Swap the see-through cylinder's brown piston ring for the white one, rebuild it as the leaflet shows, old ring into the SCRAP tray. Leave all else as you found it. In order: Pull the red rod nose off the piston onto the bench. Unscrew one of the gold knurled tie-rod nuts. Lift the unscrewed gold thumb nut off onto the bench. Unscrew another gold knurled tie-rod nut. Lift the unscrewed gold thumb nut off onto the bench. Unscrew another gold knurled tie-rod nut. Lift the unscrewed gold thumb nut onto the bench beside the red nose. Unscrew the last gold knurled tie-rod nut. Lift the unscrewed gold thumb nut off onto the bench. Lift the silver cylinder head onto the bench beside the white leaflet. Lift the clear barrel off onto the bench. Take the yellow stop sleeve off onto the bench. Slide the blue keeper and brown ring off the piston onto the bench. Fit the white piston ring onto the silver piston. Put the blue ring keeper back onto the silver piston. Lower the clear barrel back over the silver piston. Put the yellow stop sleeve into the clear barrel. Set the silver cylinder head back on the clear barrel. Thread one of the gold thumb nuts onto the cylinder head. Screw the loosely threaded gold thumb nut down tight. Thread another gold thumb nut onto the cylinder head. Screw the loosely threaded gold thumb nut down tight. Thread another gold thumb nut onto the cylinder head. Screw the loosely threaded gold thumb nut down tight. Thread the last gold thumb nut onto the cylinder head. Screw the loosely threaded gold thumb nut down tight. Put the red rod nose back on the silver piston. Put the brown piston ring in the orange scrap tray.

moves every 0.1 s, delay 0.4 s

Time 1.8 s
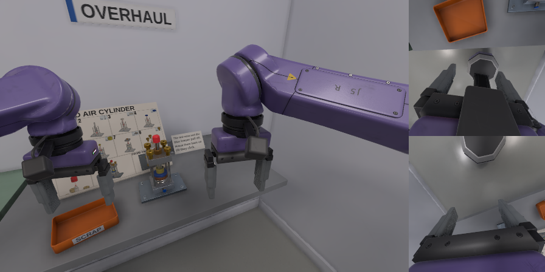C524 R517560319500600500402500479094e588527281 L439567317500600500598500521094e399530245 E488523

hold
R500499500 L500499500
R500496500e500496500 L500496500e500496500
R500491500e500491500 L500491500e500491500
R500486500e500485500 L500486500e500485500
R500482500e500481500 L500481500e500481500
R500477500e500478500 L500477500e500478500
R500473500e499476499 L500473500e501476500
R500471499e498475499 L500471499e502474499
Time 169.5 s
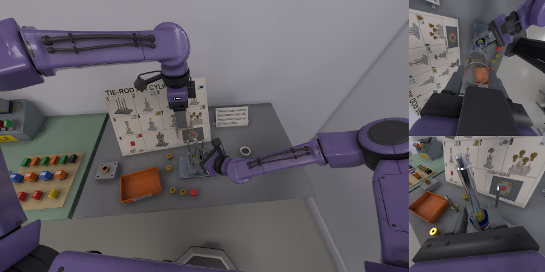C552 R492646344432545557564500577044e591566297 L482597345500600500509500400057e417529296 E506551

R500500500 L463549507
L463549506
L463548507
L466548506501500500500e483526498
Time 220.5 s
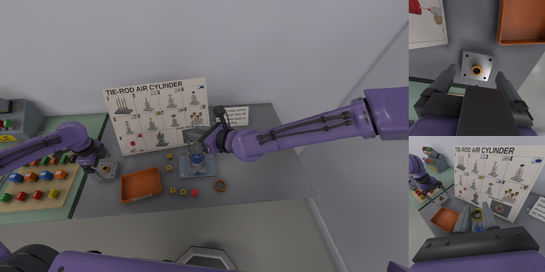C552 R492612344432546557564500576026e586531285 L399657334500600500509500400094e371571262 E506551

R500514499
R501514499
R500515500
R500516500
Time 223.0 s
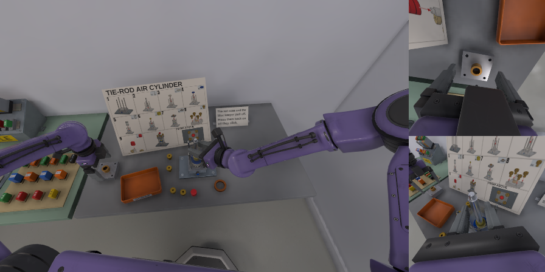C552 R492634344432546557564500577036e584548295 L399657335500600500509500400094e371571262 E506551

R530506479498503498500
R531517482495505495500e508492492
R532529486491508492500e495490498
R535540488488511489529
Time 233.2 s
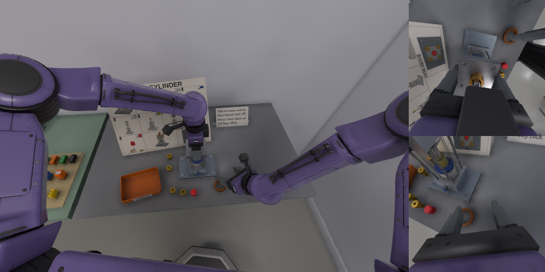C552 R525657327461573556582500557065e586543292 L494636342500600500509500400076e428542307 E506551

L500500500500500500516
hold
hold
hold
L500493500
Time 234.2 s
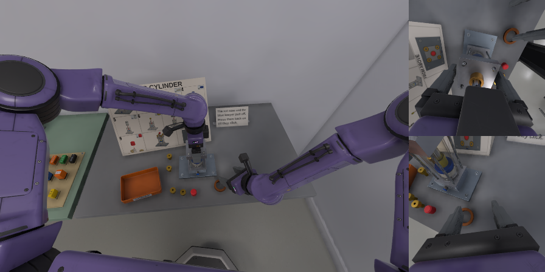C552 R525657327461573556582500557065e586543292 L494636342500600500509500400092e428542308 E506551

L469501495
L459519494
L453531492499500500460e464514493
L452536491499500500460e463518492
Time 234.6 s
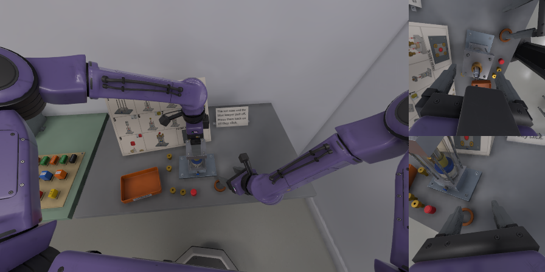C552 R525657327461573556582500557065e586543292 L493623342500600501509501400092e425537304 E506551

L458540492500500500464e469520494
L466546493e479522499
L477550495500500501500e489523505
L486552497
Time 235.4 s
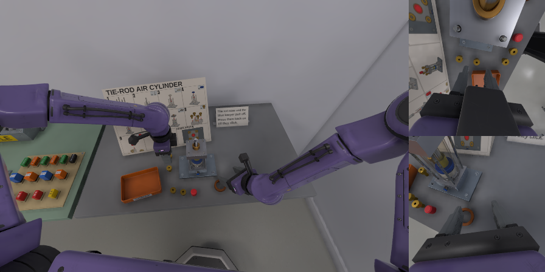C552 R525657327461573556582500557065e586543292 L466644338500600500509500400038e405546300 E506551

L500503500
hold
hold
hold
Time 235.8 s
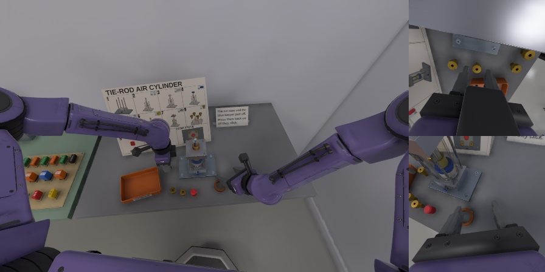C552 R525657327461573556582500557065e586543292 L464659337500600499509499400038e407553304 E506551

L500502500
L500504500
L500506500
L500506500
L500506500
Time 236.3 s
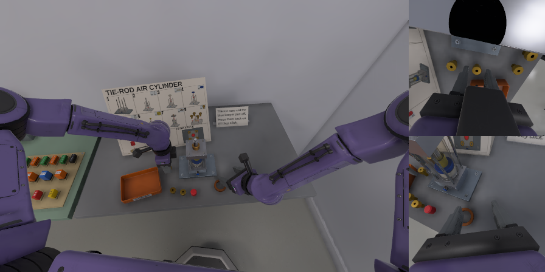C552 R525657327461573556582500557065e586543292 L464660337500600500509500400038e407553304 E506551

L500506500
L501506499e499506501
L501505499
hold
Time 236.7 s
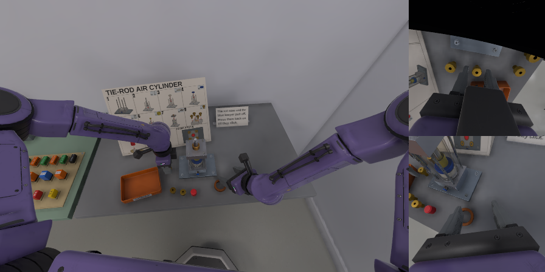C552 R525657327461573556582500557065e586543292 L464663337500600500509500400038e408554305 E506551

hold
hold
L500499500500500500462
hold
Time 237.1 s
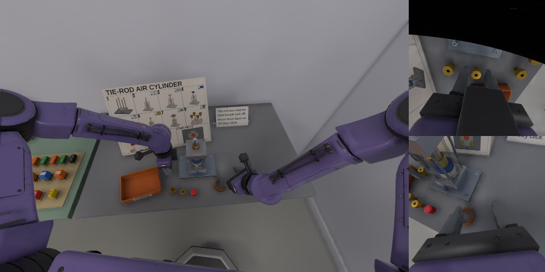C552 R525657327461573556582500557065e586543292 L464664337500600500509500400038e408556306 E506551

hold
hold
hold
L500500500
hold
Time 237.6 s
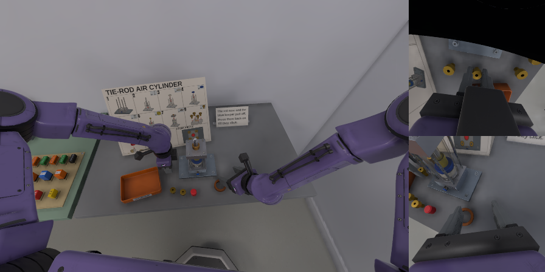C552 R525657327461573556582500557065e586543292 L464664337500600500509500400022e408556305 E506551

hold
L501487499500498500500
L503474498500493500500
L509463494500479500500
L516461490500464500500e507470493
L523461487500453500500e515466493
L525463485499448500500e522464493
L526464485499445500500e525461490
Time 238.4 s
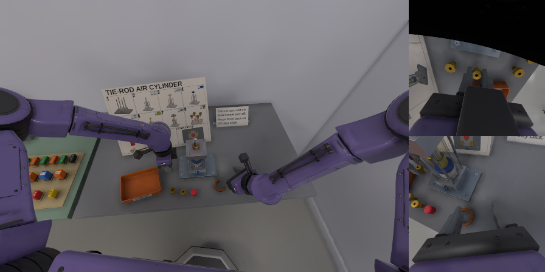C552 R525657327461573556582500557065e586543292 L465660337500600500512500401022e407553304 E506551

L526463485499445500500e527461487
L526463485500445500500e528461483
L525463485500445500500e529462480
L525464486500445499500e530464477
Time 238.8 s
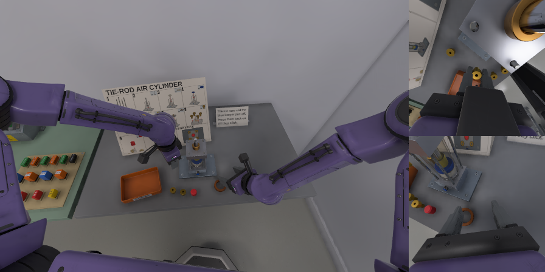C552 R525657327461573556582500557065e586543292 L472646332500600500562500422022e412540301 E506551

L526466488499445499500e532467475
L526471495499445499500e534473478
L525478503499444500500e536481482
L524486514500444500500e538489489
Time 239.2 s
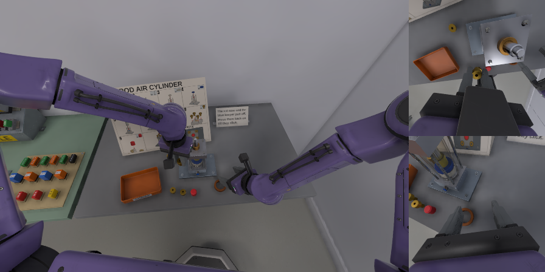C552 R525657327461573556582500557065e586543292 L481632327500600501598500482022e423526295 E506551

L523492522500446500500e540496495
L521497526500450499500e538501499
L518501525501456499500e534505502
L513508519501468500500
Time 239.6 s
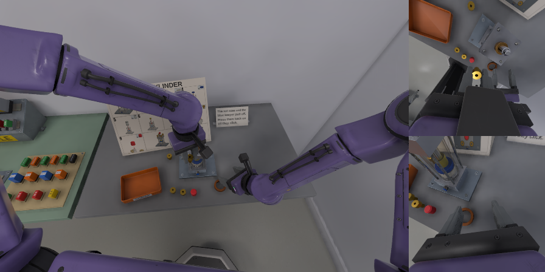C552 R525657327461573556582499557065e586543293 L491621324500600500585500552022e436515287 E506551

L508513511501481500500
L503511505500492500500
hold
hold
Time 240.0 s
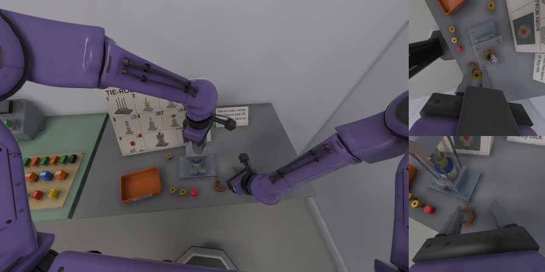C552 R525658327461573556582500557065e586543292 L499619333500600500535500594022e450515286 E506551

hold
hold
L501503500
L502507500501500500500
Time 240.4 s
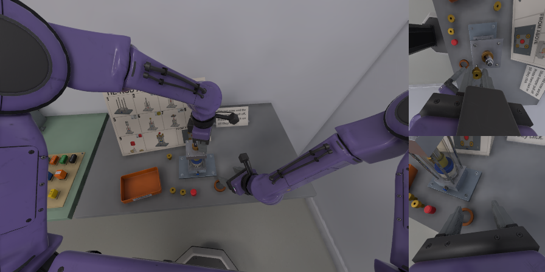C552 R525658327461573556582500557065e586543292 L501623336500600500518500598022e455517288 E506551

L501509500
L501509499
L500506499
L500504499500504500500
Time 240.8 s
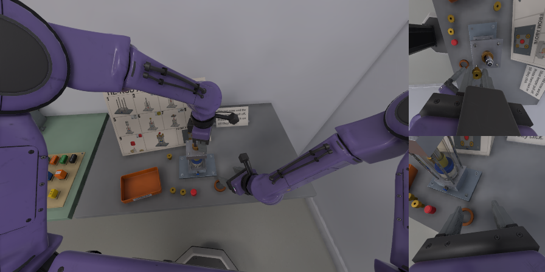C552 R525657327461573556582500557065e586543292 L501623336500600500518500598022e455517288 E506551

L500501500500525500500
L500500499500548500500e478508515
L501500499500564500500
L501500499499568500500
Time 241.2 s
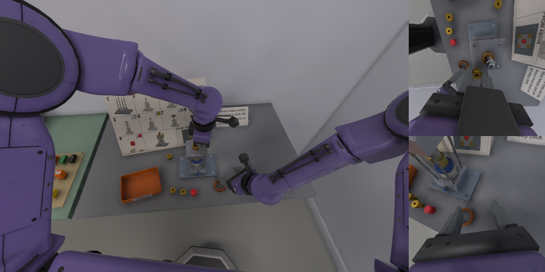C552 R525658327461573556582500557065e586543292 L502626336500600501518499598022e457518288 E506551

L500500499499569500500e470518520
L500500499499569500500
L500500499500569500500e472523519
L500500499500568500500
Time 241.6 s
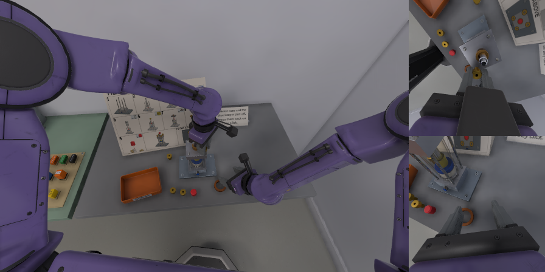C552 R525658327461573556582500557065e586543292 L501627336500600501563499577022e451521293 E506551

L500500499500568500500e477525517
L500500499500568501500
L500500499500569501500e481526514
L500500499500569501500
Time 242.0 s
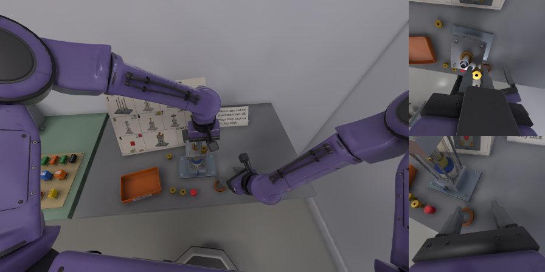C552 R525657327461573556582500557065e586543292 L501627336500600501600500498022e440527299 E506551

L500500499500569500500e484527511
L500500499500568500500
L500500499500568500500e488526509
L500500499500568500500
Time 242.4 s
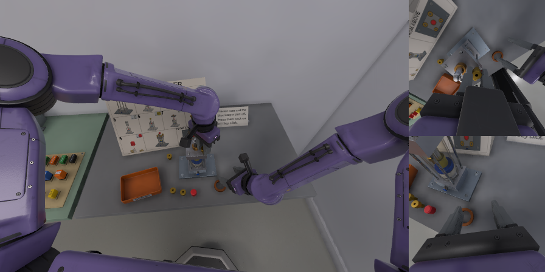C552 R525658327461573556582500557065e586543292 L502627336500600500561500421022e432536305 E506551

L500500499500569500500e491526507
L500500500500569500500
L500500500500569500500e493524505
L500500500501568500500
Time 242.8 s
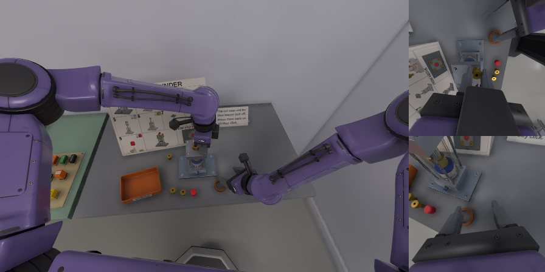C552 R525658327461573556582500557065e586543292 L502627336500600500477500403022e426545309 E506551

L500500500501568500500e495524504
L500500500500568500500
L500500500500569500500e497524503
L500500500500569500500
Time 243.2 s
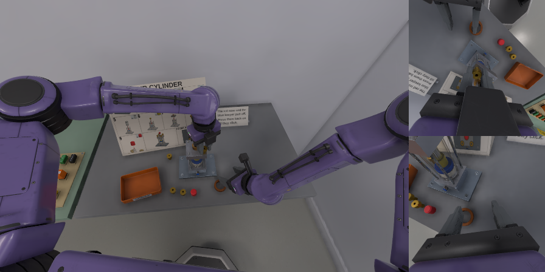C552 R525657327461573556582500557065e586543292 L502627336500600500409500458022e423554311 E506551

L500500500500569500500e499523502
L500500500500568500500
L500500500501568500500
L500500500501564500500e500520500
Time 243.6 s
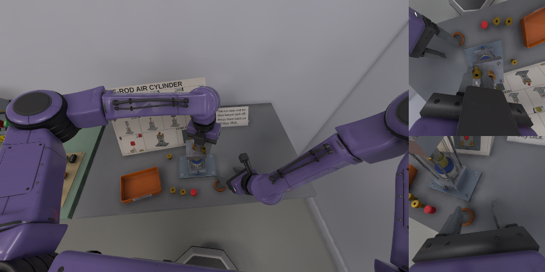C552 R525657327461573556582500557065e586543292 L501627336500600500411500545022e421563312 E506551

Re498498500 L501500500500544500500
hold
L501500499500505500500
hold
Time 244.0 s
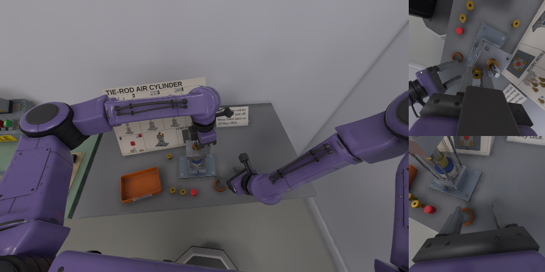C552 R525657327461573556582500557065e586543292 L501627336500600500479500598022e421570313 E506551

hold
L500500499500500500510
L500501499500500500508
L500501500
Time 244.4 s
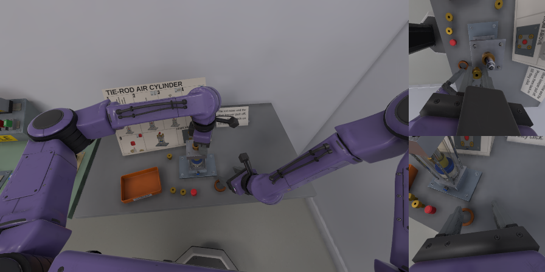C552 R525657327461573556582500557065e586543292 L502627336500600500518500598022e421574313 E506551

hold
L500500500500486500500
L500500500500462500500e500490500
L500499500500442500500
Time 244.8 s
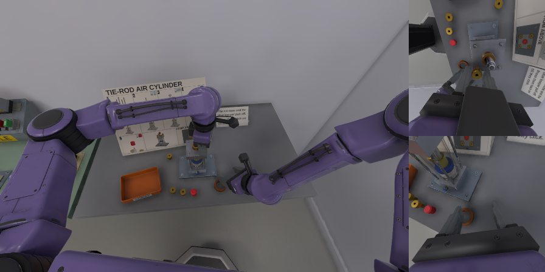C552 R525657327461573556582500557065e585543292 L502627336500600500518500598030e421574313 E506551

L500499500500434499500e499480499
L500499500500432500500
L500500500500432500500e503480499
L500499500500431500500
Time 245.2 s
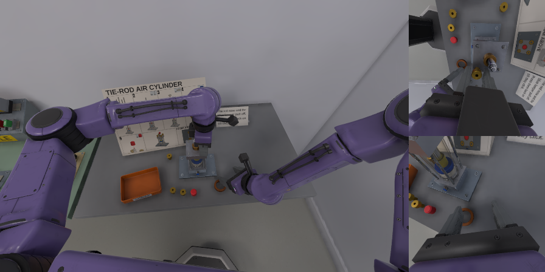C552 R525657327461573556582500557065e585543292 L502627336500600500499500600030e421572313 E506551

L500500499500431500500e503481498
L500499499500431500500
L500500500500432500500e505480497
L500499501500432500500
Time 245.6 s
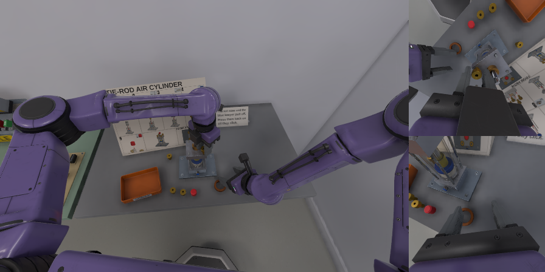C552 R525658327461573556582500557065e585543292 L502627336500600500422500563030e421564312 E506551

L500500500500432500500e506480496
L500499500500431500500
L500500499500431500500
L500499500500432500500e510476493
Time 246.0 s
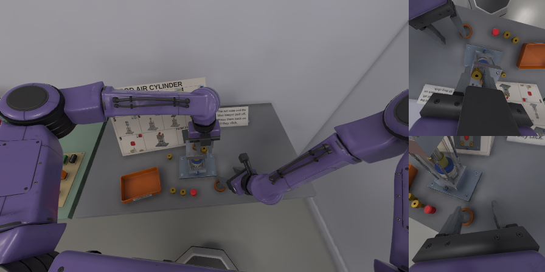C552 R525658327461573556582500557065e585543292 L502627336500600500402500478030e423556311 E506551

L500499500500432500500
L500499500500432499500e511478492
L500500500500431499500
L500500499500432500500e515478490
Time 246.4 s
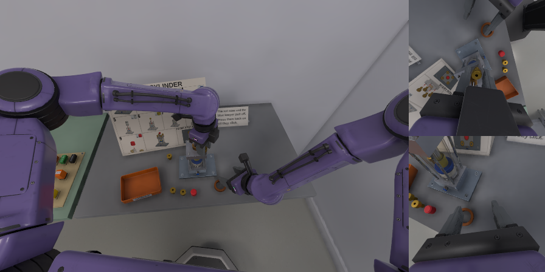C552 R525657327461573556582500557065e585543292 L502627336500600500456500410030e426547309 E506551

L500500500499432500500
L500499500499432500500
L500499500500431500500e521477486
L500499500500431500500
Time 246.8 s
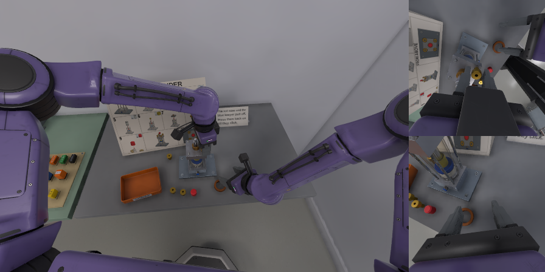C552 R525657327461573556582500557065e585543292 L502627336500600501543500410030e430539306 E506551

L500500500500432500500
L500500500500432499500e525481483
L500500500500432500500
L500500499500432500500e526486483
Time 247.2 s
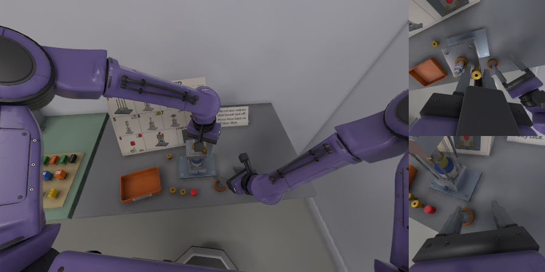C552 R525657327461573556582500557065e585543292 L502627336500600500597500477030e438529301 E506551

L500499500500432500500
L500499500500445500500
L500500500500469500500
L500500500500489500470
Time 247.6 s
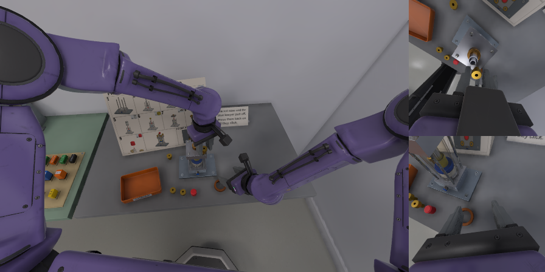C552 R525657327461573556582500557065e585543292 L502627336500600500578500562030e448522295 E506551

hold
hold
hold
L499500500501514500500
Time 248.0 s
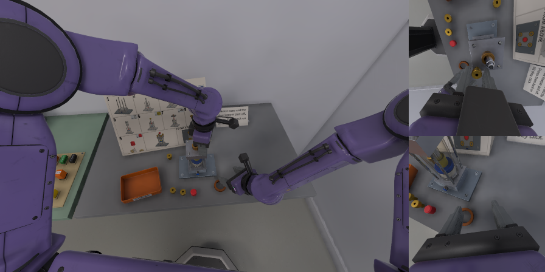C552 R525657327461573556582500557065e585543293 L502627336500600500519500598030e456519289 E506551

L499500500500538500500e481506512
L499500500500558500500
L499500500500566500500e469514520
L499500500500568500500
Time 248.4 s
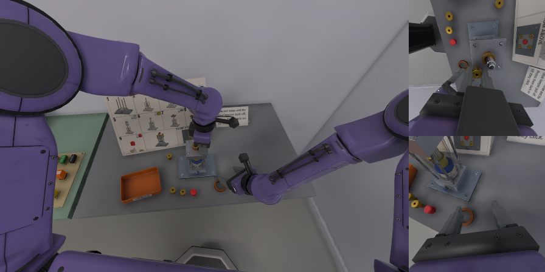C552 R525657327461573556582500557065e585543292 L502627336500600500517500599022e457519289 E506551

L500500500500569500500
L500500500500569500500e472520518
L500500501500568500500
L500500501500568500500e475524516
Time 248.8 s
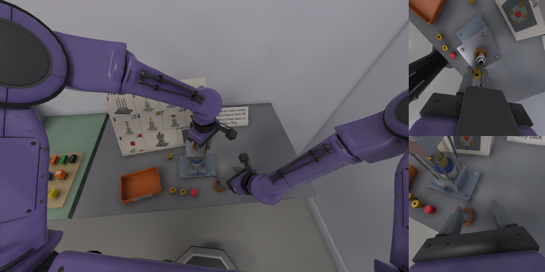C552 R525657327461573556582500557065e585543292 L502627336500600500572500570022e449522294 E506551

L500500501500568500500
L501500501500568500500e480525513
L501500500500568500500
L501500500500569500500e484526511
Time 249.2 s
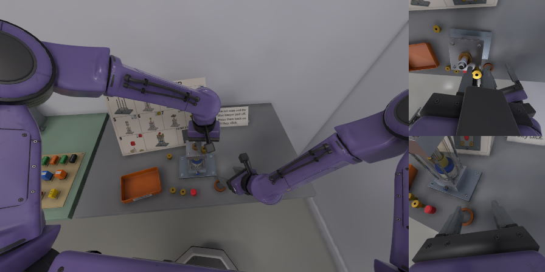C552 R525658327461573556582500557065e585543292 L502627336500600501599500487022e438529301 E506551

L501500500500569500500
L501500500500568500500e487526509
L501500500500568500500
L502500499500568500500e490525507
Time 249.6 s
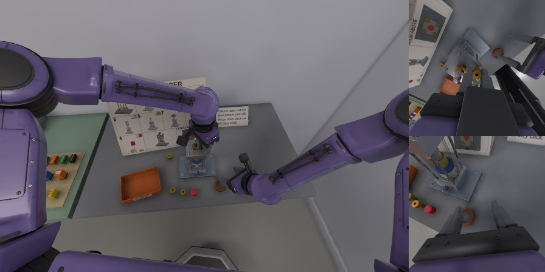C552 R525657327461573556582500557065e585543292 L501627336500600500552500415022e431538306 E506551

L501500499501569500500
L501500499501569500500e492524505
L501500499500569500500
L501500498500568500500e494524504
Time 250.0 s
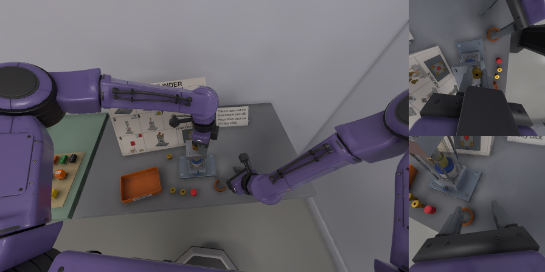C552 R525657327461573556582500557065e585543292 L501627336500600500466500406022e426547309 E506551

L501500498500568500500
L501500498500569500500e496523503
L500500498500569500500
L500500498500569500500e498523502
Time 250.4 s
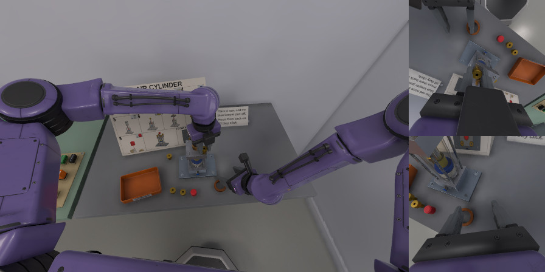C552 R525657327461573556582500557065e585543292 L501627336500600500405500468022e423556311 E506551

L500500498500568500500
L500500499500568500500e499523501
L499500499500569500500
L499500499500555500500
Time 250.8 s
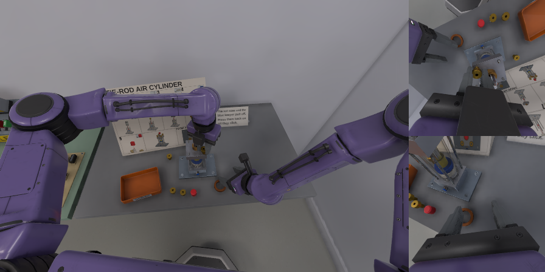C552 R525658327461573556582500557065e585543292 L502627336500600500416500554022e421564312 E506551

L499500499500531500500
L499500500500511500500
hold
hold
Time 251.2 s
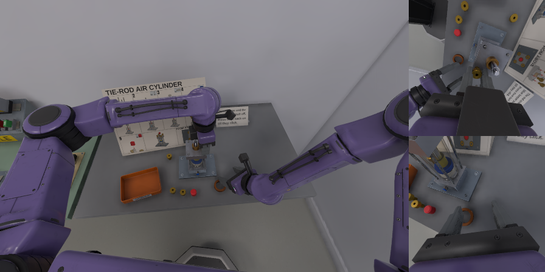C552 R525657327461573556582500557065e585543292 L502627336500600500490500600022e421572313 E506551

L499500500500499500510
L499500500500499500508
hold
hold
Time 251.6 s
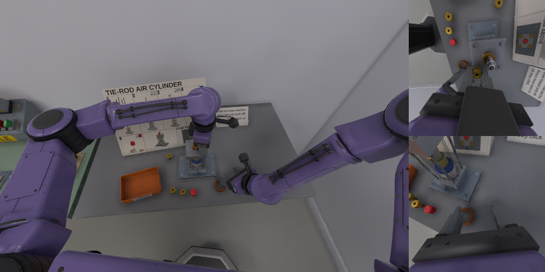C552 R525657327461573556582500557065e585543292 L502627336500600500518500598022e421574313 E506551

L500500499500496500500
L500500499500475500500e500496500
L500500500500452500500
L500500500500436500500e501483500
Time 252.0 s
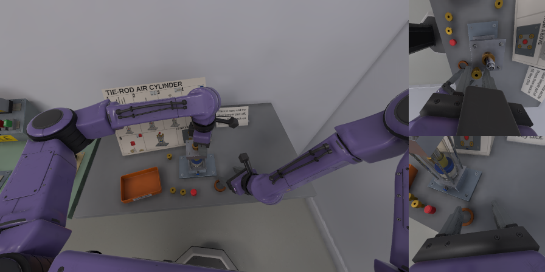C552 R525657327461573556582500557065e585543292 L502627336500600500518500598030e421574313 E506551

L500499500500432500500
L500499500500432500500e502479499
L500499500500432500500
L500500500500431500500e502481498
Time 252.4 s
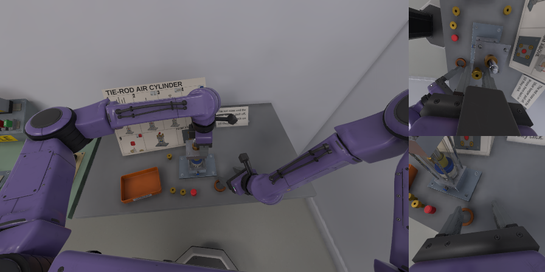C552 R525658327461573556582500557065e585543292 L501628336500600500489500599030e421572313 E506551

L500500500500431500500
L500500499500431500500e503480497
L500499500500432500500
L500499500500432500500e505478496
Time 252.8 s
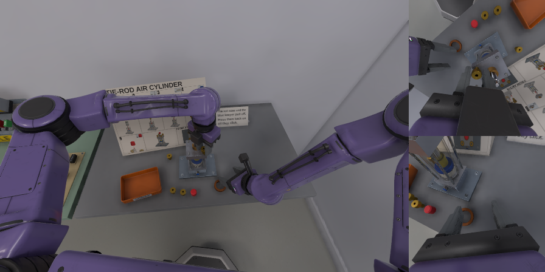C552 R525657327461573556582500557065e585543292 L501627336500600500416500554030e421564312 E506551

L500499500500432500500
L500500500500431500500e508478495
L500500500500431500500
L500500500500432500500e510478493
